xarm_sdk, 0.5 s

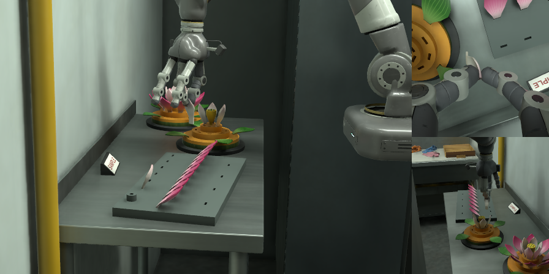R 584 -71 169, 3 5 -100, 51 86 6, 1, tips 0 -14 176, 30 108 169, 0 10 178, -30 108 169. Base. Camera 497 1747 527, 2 -97 -25, -100 -3 2
arm.set_servo_cartesian([584.1, -71.0, 169.1, 176.7, 0.2, 149.3])
arm.set_gripper_position(4)
arm.move_thumb(0.0, -13.7, 175.5)
arm.move_index(30.3, 108.0, 169.0)
arm.move_middle(0.0, 10.3, 177.9)
arm.move_ring(-30.3, 108.1, 169.1)
base.move(0.0, 0.0, 0.0)

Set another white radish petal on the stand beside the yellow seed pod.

arm.set_servo_cartesian([562.4, -167.6, 166.3, 176.8, 0.2, 116.5])
arm.set_gripper_position(0)
arm.move_thumb(0.0, -10.4, 174.5)
arm.move_index(30.3, 107.6, 169.2)
arm.move_middle(0.0, 6.3, 176.3)
arm.move_ring(-30.3, 108.5, 168.8)
